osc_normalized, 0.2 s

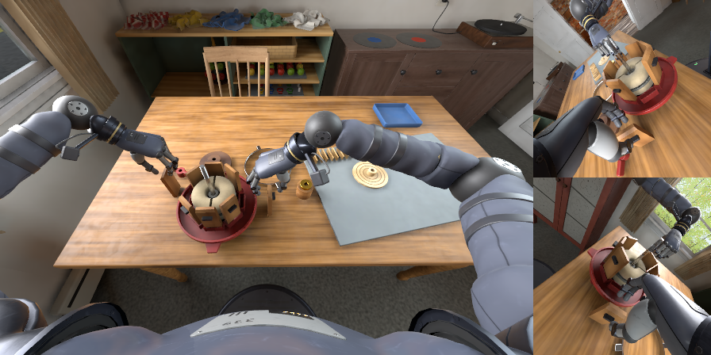R 415 -1 123, 1 1 -100, -4 100 1, 46, tips 15 16 124, 24 77 125, 7 77 125, -10 40 65, -21 39 59. L 478 318 121, 0 -3 -100, -6 100 -3, 30, tips 15 -24 124, 24 -69 125, 6 -69 125, -10 -41 65, -21 -39 59. Base. Camera 124 1 569, 60 1 -80, 2 -100 0

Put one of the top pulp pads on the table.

[0.001, 0.064, 0.225, -0.025, -0.055, -0.002, 0.04, 0.000, 0.000, 0.000, 0.000, 0.000, 0.000, 0.000, 0.000, 0.000, 0.000, 0.000, 0.000, 0.000, 0.000, 0.000, -0.004, -0.001, 0.184, 0.000, 0.000, 0.000, 0.39, 0.000, 0.000, 0.000, 0.000, 0.000, 0.000, 0.000, 0.000, 0.000, 0.000, 0.000, 0.000, 0.000, 0.000, 0.000, 0.000, 0.000, 0.000]
